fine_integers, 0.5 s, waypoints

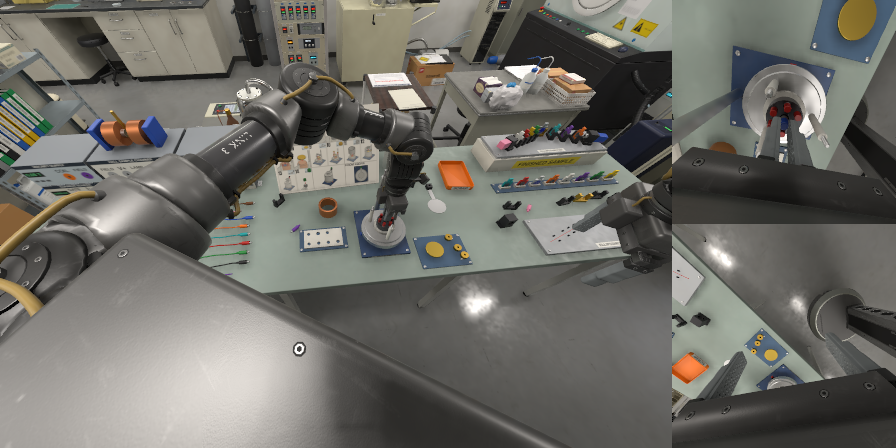R 480 -310 1181, 0 0 -100, -100 0 0, 110. L 573 58 973, 0 0 -100, -87 -49 0, 11. Base. Camera 115 29 1547, 51 23 -82, 41 -91 0
47975,-31048,118138,-22223,22179,-39,11000,57274,5810,97255,-27150,15789,28,1085,0,0,0

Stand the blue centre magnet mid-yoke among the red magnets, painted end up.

47965,-30992,118064,-22264,22121,41,11000,57274,5810,96655,-27150,15787,21,874,-10,0,-4
